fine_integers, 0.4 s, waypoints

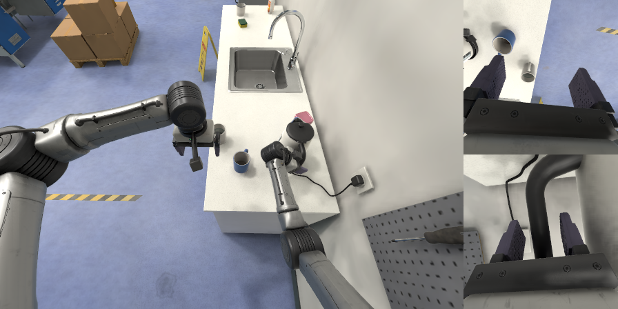R 575 -291 134, 2 -81 -59, 100 7 -6, 52. L 496 102 382, 0 0 -100, 0 100 0, 94. Camera 226 1 824, 50 1 -87, 2 -100 0
57529,-29106,13445,15804,17440,-8712,5216,49603,10171,38226,-17,31415,-1,9400

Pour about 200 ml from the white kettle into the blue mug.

57537,-29508,13245,15809,17407,-8592,1216,49597,10180,38226,-18,31416,3,9400
